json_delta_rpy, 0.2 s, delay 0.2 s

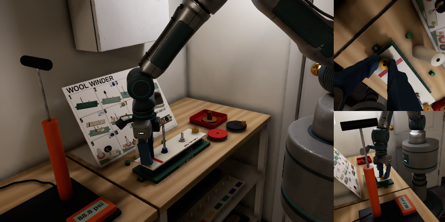R 464 382 63, 8 -9 -99, 61 -78 12, 25. Base. Camera -129 870 517, 66 -65 -37, -71 -70 -6

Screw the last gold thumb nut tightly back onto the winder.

{"arm": {"position": {"x": -1.6, "y": -1.0, "z": -0.1}, "rotation": {"roll": -0.2, "pitch": -0.1, "yaw": -10.4}, "grip": 0.10}}
